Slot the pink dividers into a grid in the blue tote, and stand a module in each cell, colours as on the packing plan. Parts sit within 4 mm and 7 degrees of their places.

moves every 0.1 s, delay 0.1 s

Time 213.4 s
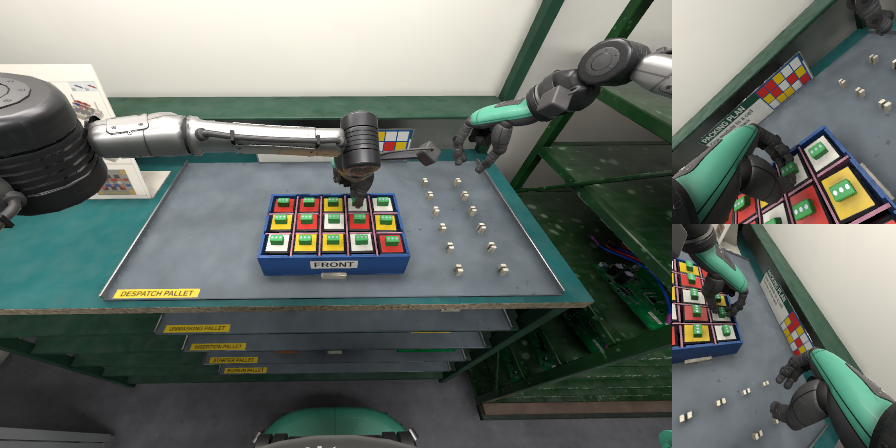C548 R569574361499600500435500576025t515526625i524567626m506566626r490540566l479540559e620525266 L513593353500600501499501400013t516468624i524440625m506440625r490457556l478458551e432530301 E499543

L499475500t500505500i500494500m500494500r500501501l500501501
L495468500r500500503
L479470501500503500500m500495500r500501504l501502505e480485494
L462477503499505500500i500498500r500503505l500501504e462489488
L449487505499506500500r500502506l500501503e453495483
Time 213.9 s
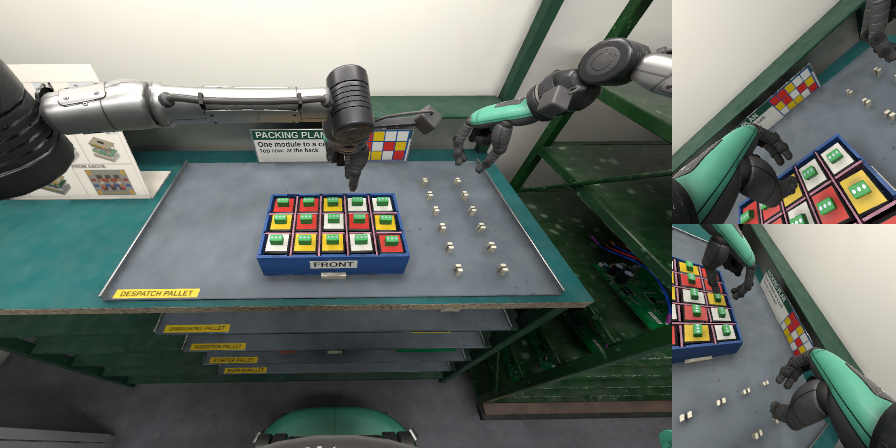C548 R568574361499600500435500576025t515526625i524567626m506566626r490540566l479540559e619525266 L507580353500600501496501400024t515473624i524434625m506434625r490458559l479460554e427524300 E499543

L444493506499507500500l500501505e452499479
L443497506499507500500r500499503e454502476
L444497505499507500500r500500502e455503472
L444498505499507500500e461504472
L445497505499506500500e465504471
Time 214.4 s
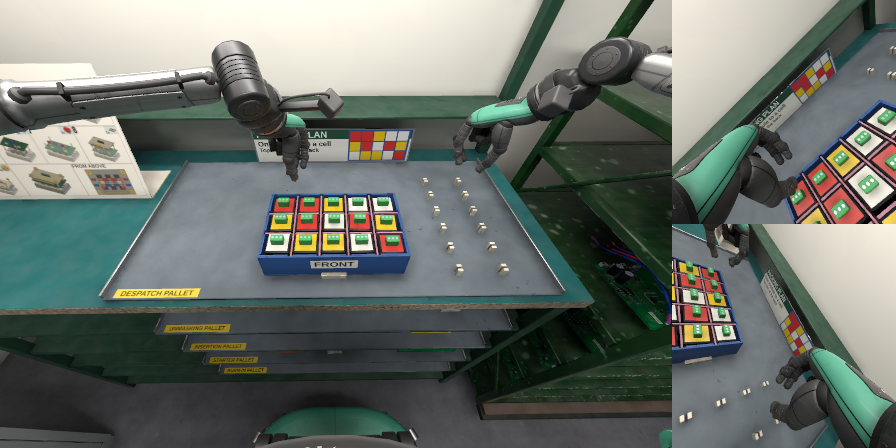C548 R569574361499600500435500576025t515526625i524567626m506566626r490540566l479540559e620525266 L479577356501600500484500401025t515473624i524434625m506433625r490460565l478461559e403524289 E499543

L451498505499505500500
L458497504500505500500
L468498503500504501500
L477498502500503501500
L488499501
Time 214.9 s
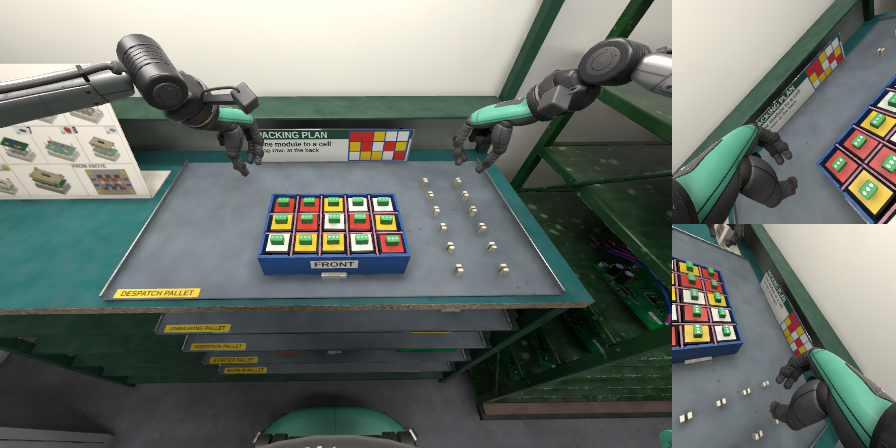C548 R569574361499600500435500576025t515526625i524567626m506566626r490540566l479540559e620525267 L457575359500600499475499403025t515473624i524434625m506433625r490460566l478461560e390526276 E499543

hold
hold
L500500500
hold
hold
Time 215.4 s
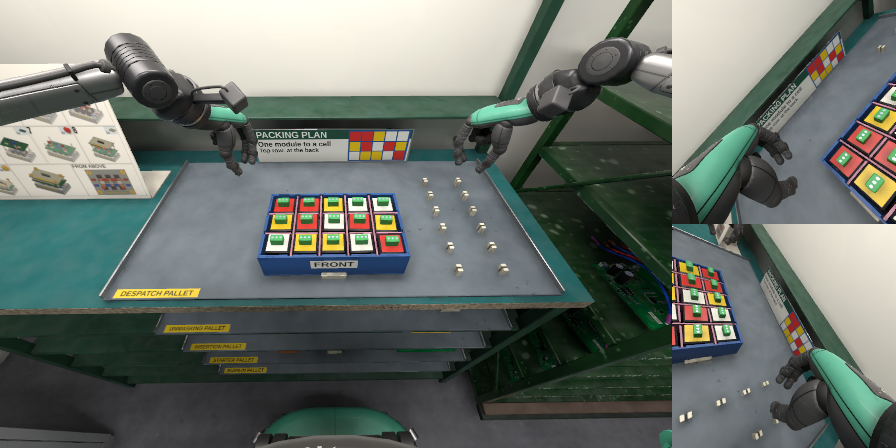C548 R569574361499600500435500576025t515526625i524567626m506566626r490540566l479540559e620525266 L455575359500600499475499403025t515473624i524434625m506433625r490460566l478461560e388526275 E499543

hold
hold
hold
hold
hold
